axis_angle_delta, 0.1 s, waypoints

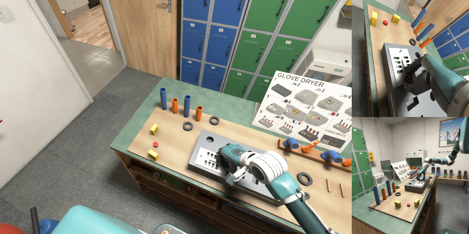R 428 -57 104, -1 -2 -100, 67 74 -2, 34, tips 15 22 124, 24 71 125, 7 71 125, -9 40 66, -21 39 59. Base. Camera 121 25 732, 56 25 -79, 40 -92 0

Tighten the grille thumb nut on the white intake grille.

position: 0.2 0.0 0.1; rotation: 0.02 0.01 1.00 50.5; gripper: 3.5; thumb: 0.0 0.0 0.0; index: 0.0 0.0 0.0; middle: 0.0 0.1 0.0; ring: 0.0 0.0 -0.1; little: 0.0 0.0 0.0
base: 0.0 0.0 0.0
